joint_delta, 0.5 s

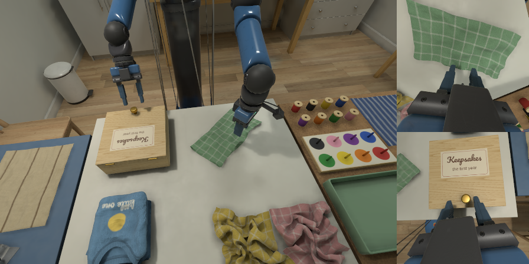R joints 8 -40 116 9 -43 -20, 303 -223 131, 56 3 -83, 12 -99 5, 50. L joints -7 5 78 3 -84 -129, 447 158 70, -3 -5 -100, -70 71 -2, 36. Torso joints 844. Base. Camera 826 -25 609, -58 4 -81, 12 99 -4

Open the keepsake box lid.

R507493498488514575503 L503520470505491453499 B500500500
